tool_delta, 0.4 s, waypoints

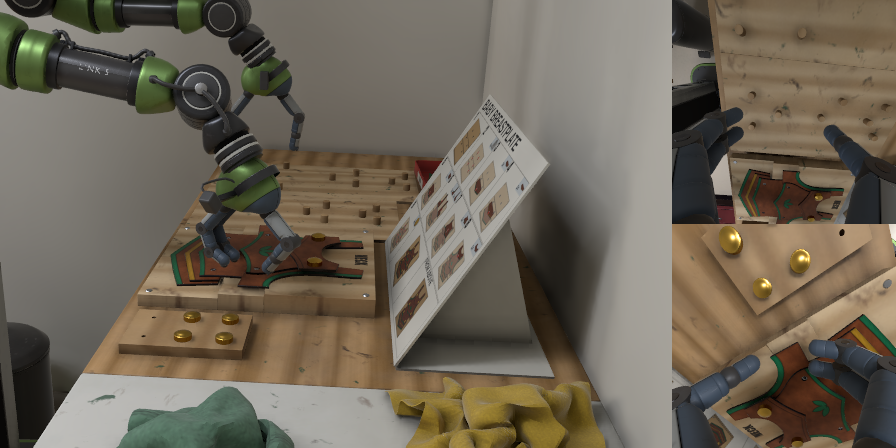R -100 421 991, 1 100 1, -88 0 48, 47, tips 0 -32 129, 12 32 130, -12 31 131. L -115 349 1423, -1 100 -1, 100 1 -3, 89, tips 0 53 145, 12 -52 147, -12 -53 147. Base. Camera 453, 1 33 94, 100 -4 0

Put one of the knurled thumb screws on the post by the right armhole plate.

R637502511501501549501t500500500i500500500m500500500 L500500500500500500501t500500500i500499500m500500500 B500500500
